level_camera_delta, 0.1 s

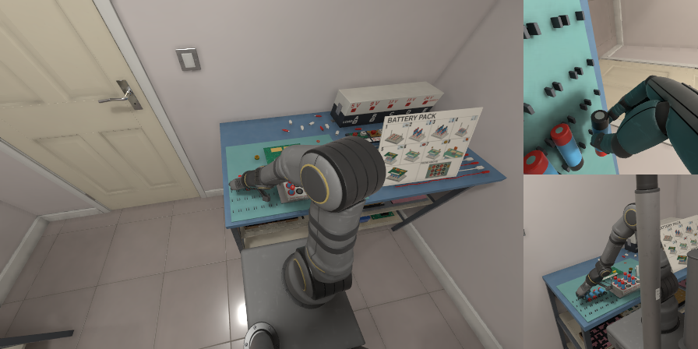R -90 603 413, 0 77 64, -98 13 -16, 7, tips 12 24 105, 13 50 106, 6 37 56. Base. Camera 651, 0 79 61, 100 0 0

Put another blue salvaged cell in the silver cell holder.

R521462498480513509493t500507498i501492498m500500500 B500500500
